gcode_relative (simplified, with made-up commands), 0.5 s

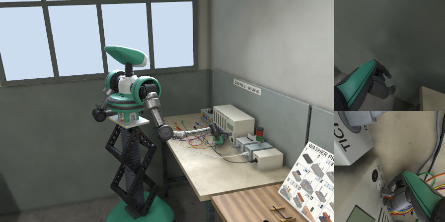R 502 -443 53, 92 39 -8, -11 4 -99, 17, tips 14 24 124, 15 70 126, 6 43 70, -10 41 63, -21 40 57. L 282 364 100, 57 15 -81, 27 -96 2, 13, tips 15 -27 125, 15 -66 125, 6 -43 74, -10 -40 66, -22 -39 60. Base. Camera -903 -1725 850, 55 78 -30, 81 -59 -5

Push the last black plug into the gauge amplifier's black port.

T1 G91 G1 X-40.3 Y-10.2 Z7.3 A-0.7 B-0.1 C0.7 S14.4
T1 M100 (thumb) 0.7 1.4 -0.3
T1 M100 (index) 0.1 -2.7 -0.9
T1 M100 (middle) 0.1 0.3 1.9
T1 M100 (ring) 0.1 0.0 1.6
T1 M100 (little) -0.5 -0.1 1.4
